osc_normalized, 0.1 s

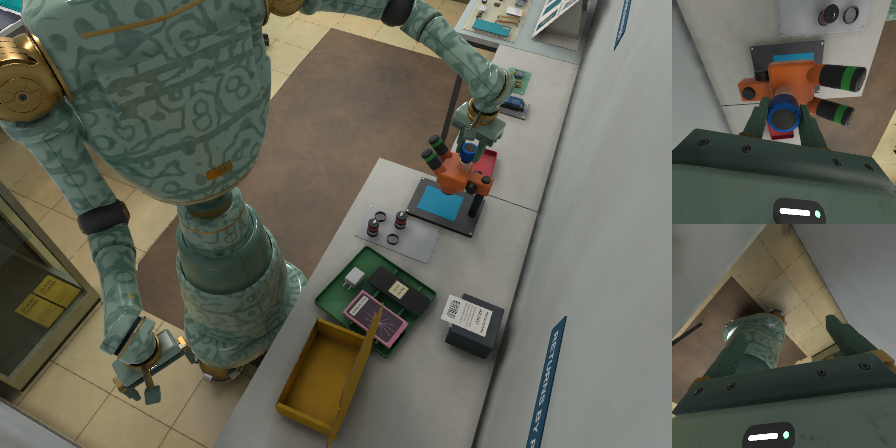R 365 -303 132, 0 0 -100, 0 -100 0, 110. L 370 558 234, 0 0 -100, -99 -16 0, 39. Base. Camera 813 -228 1093, -45 37 -81, 62 79 1

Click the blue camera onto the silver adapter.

[0.000, 0.000, 0.000, 0.000, 0.000, 0.000, -1.00, 0.000, 0.000, -0.019, 0.000, 0.000, 0.000, 1.00, 0.000, 0.000, 0.000]
